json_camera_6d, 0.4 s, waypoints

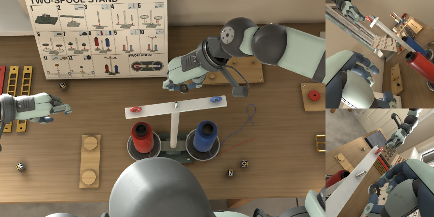R 44 -46 822, 1 34 94, -100 9 -2, 8, tips 14 23 91, 15 52 92, 6 37 59, -8 34 52. L -250 19 915, 42 22 88, -88 35 33, 23, tips 14 -14 91, 14 -64 91, 5 -36 62, -8 -34 55. Base. Camera 1935, -1 -35 -94
{"right": {"position": [0.044, -0.046, 0.822], "rotation": [0.095, 0.936, -0.338, -0.995, 0.093, -0.023], "gripper": 0.008, "thumb": [0.014, 0.023, 0.091], "index": [0.015, 0.052, 0.092], "middle": [0.006, 0.037, 0.059], "ring": [-0.008, 0.034, 0.052]}, "left": {"position": [-0.250, 0.019, 0.915], "rotation": [0.232, 0.913, -0.337, -0.877, 0.346, 0.334], "gripper": 0.023, "thumb": [0.014, -0.014, 0.091], "index": [0.014, -0.064, 0.091], "middle": [0.005, -0.036, 0.062], "ring": [-0.008, -0.034, 0.055]}, "base": [0.000, 0.000, 0.000]}

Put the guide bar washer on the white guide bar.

{"right": {"position": [0.028, -0.017, 0.811], "rotation": [0.190, 0.920, -0.343, -0.982, 0.182, -0.056], "gripper": 0.006, "thumb": [0.014, 0.025, 0.090], "index": [0.015, 0.048, 0.091], "middle": [0.006, 0.037, 0.058], "ring": [-0.008, 0.034, 0.051]}, "left": {"position": [-0.250, 0.019, 0.915], "rotation": [0.232, 0.913, -0.337, -0.877, 0.346, 0.334], "gripper": 0.024, "thumb": [0.014, -0.014, 0.090], "index": [0.013, -0.064, 0.092], "middle": [0.005, -0.036, 0.062], "ring": [-0.008, -0.034, 0.055]}, "base": [0.000, 0.000, 0.000]}
